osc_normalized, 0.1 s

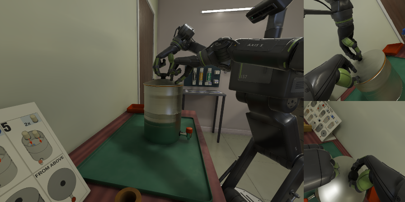R 514 -134 339, 1 0 -100, 99 -15 1, 29, tips 15 26 124, 24 69 125, 7 72 125, -10 42 56, -22 41 51. L 491 -62 314, 32 -39 -86, -56 66 -51, 3, tips 16 -34 124, 16 -60 125, 6 -44 75, -10 -40 66, -22 -39 60. Base. Camera 766 503 359, -28 -93 -23, -96 28 1

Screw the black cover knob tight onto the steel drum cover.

[0.000, 0.000, 0.000, 0.000, 0.004, -0.258, 0.71, 0.000, 0.000, 0.000, 0.000, 0.000, 0.000, 0.000, 0.000, 0.000, 0.000, 0.000, 0.000, 0.000, 0.000, 0.000, 0.001, 0.003, 0.000, 0.000, 0.000, 0.000, 0.78, 0.000, 0.000, 0.000, 0.000, 0.000, 0.000, 0.000, 0.000, 0.000, 0.000, 0.000, 0.000, 0.000, 0.000, 0.000, 0.000, 0.000, 0.000]
